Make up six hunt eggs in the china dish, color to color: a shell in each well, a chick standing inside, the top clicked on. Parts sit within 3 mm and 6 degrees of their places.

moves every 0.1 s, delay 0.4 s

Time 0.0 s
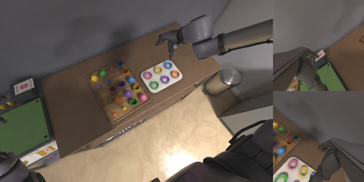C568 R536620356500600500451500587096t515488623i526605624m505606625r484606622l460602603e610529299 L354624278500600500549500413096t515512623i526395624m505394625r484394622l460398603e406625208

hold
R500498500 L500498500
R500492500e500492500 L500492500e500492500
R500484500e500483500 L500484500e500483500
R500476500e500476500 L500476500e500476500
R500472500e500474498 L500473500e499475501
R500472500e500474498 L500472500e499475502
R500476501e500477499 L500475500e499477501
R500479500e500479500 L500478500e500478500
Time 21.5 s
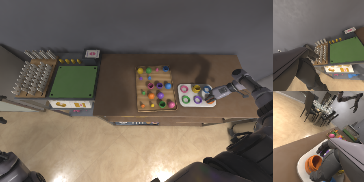C568 R641695317500600500406500466060t515509624i524584625m505584626r489540565l473537559e635599271 L355617277500600500549500413096t515512623i526395624m505394625r484394622l460398603e407618206

R443500494500499501500
R444499494500499501500
R446499495500498501500
R446500494
R445501495500499501500
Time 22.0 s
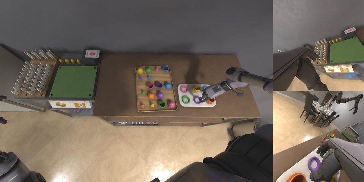C568 R622687315501600500407501464060t515509624i524584625m505584626r489540566l473538559e640578274 L355617277500600500549500413096t515512623i526395624m505394625r484394622l460398603e407618206

R446501495500499500500
R444501495500498500500
R445500495
R446500496501499501500
R446500495501499500500
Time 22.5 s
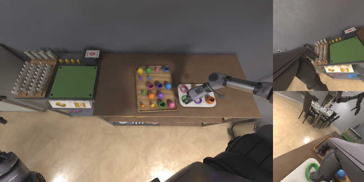C568 R597687312500600500407500462060t515509624i524584625m505584626r489540566l473538559e641583272 L355617277500600500549500413096t515512623i526395624m505394625r484394622l460398603e407618206

R447500495500498500500
R451500495
R461500497
R475500498
R489500499
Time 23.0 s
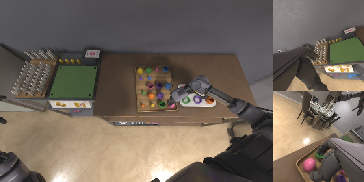C568 R568687309500600500408500460060t515509624i524584625m505584626r489540566l473538559e630614259 L355617277500600500549500413096t515512623i526395624m505394625r484394622l460398603e407618206

hold
hold
R500500500
R500503500
R500509500
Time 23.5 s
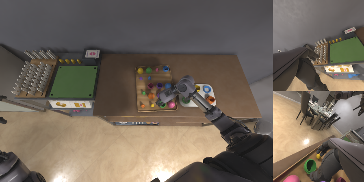C568 R549687307500600500409500459060t515509624i524584625m505584626r489540566l473538559e612632253 L355617277500600500549500413096t515512623i526395624m505394625r484394622l460398603e407618206

R500517500
R500523499501499500500
R500523499
R500519499500500500500
R500512501t500503500i500497500m500497500
